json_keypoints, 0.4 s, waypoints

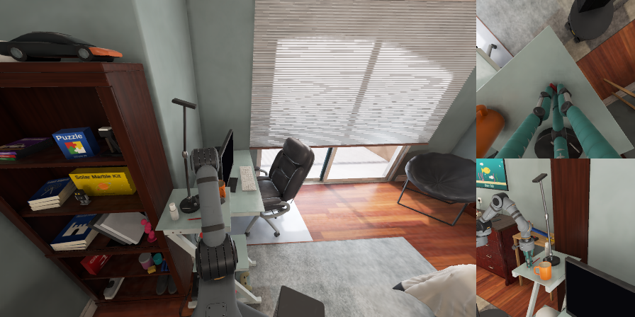R 354 -448 12, 0 0 -100, -50 86 0, 14. Base. Camera -27 85 753, 33 -80 -50, -93 -38 0
{"arm": {"points": [353.9, -447.7, 132.3, 362.3, -462.3, 12.4, 345.4, -433.3, 12.3]}, "base": [0.0, 0.0, 0.000]}

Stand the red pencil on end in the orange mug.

{"arm": {"points": [355.0, -447.2, 138.3, 362.1, -459.6, 18.3, 347.7, -434.9, 18.3]}, "base": [-0.1, 0.2, 0.000]}
